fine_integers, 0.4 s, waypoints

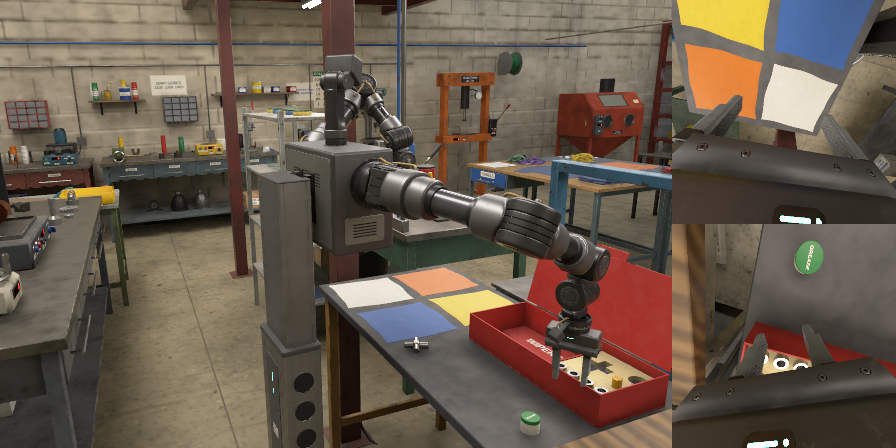R 361 -586 119, 0 0 -100, -47 88 0, 50. L 421 240 321, 0 0 -100, -100 6 0, 110. Base. Camera -575 -1353 773, 40 88 -25, 91 -42 -3
36081,-58632,11852,7686,-30460,12,5000,42111,24010,32084,21566,-22816,27,11000,0,0,0

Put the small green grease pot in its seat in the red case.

26991,-57467,8255,5956,-30792,-47,5000,42106,24009,32089,21566,-22820,32,11000,3,0,1
